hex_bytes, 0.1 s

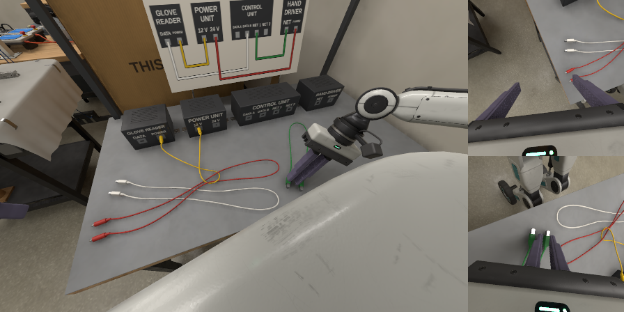R 186 420 242, -41 90 -17, -90 -37 22, 17. L -460 282 90, -1 97 26, 100 0 6, 128. Base. Head -29 52. Camera 454, 0 79 62, 100 0 0

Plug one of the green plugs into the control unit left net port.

7F57E58247E48117F0DE9800800800800800800000800800800800800
